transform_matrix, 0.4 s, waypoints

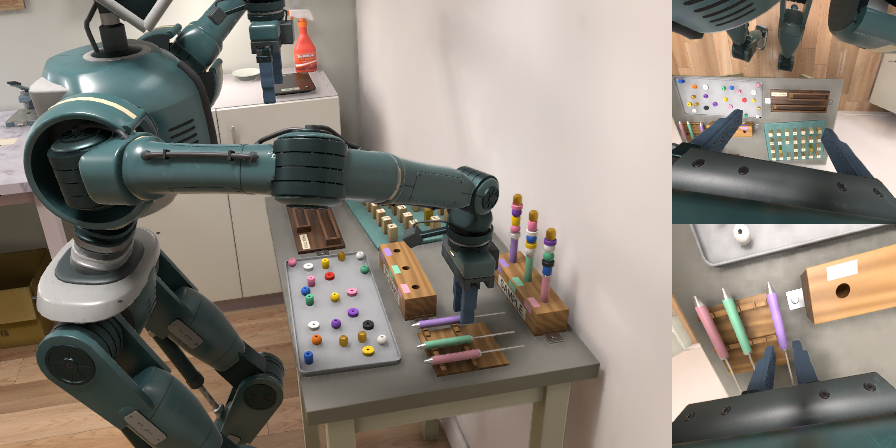R 557 -147 836, -3 -1 -100, -20 98 0, 25. L 245 153 1125, 0 0 -100, 0 100 0, 110. Base. Camera 423 -1051 1478, -6 88 -47, 100 4 -6
right matrix: -0.979 -0.203 -0.031 0.557 -0.203 0.979 -0.010 -0.147 0.033 -0.004 -0.999 0.836; gripper: 0.025
left matrix: -1.000 -0.002 0.001 0.245 -0.002 1.000 -0.002 0.153 -0.001 -0.002 -1.000 1.125; gripper: 0.110
base: 0.000 0.000 0.000

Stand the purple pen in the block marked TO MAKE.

right matrix: -0.978 -0.208 -0.033 0.557 -0.207 0.978 -0.018 -0.147 0.036 -0.011 -0.999 0.824
